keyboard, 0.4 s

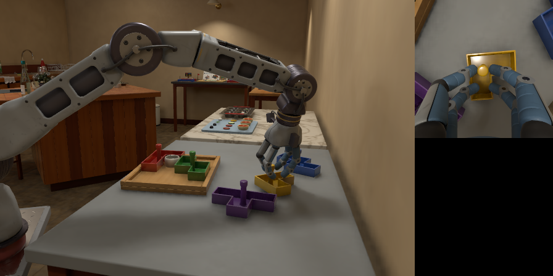R 187 303 889, -11 96 27, 93 0 37, 18, tips 19 -18 146, 18 16 146, -18 16 146, -18 -16 146. Camera 360, 0 23 97, 100 0 0

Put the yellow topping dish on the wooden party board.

> x18 thumb 0 16 -6 index 0 -23 -11 middle 0 -21 -10 ring 0 21 -10
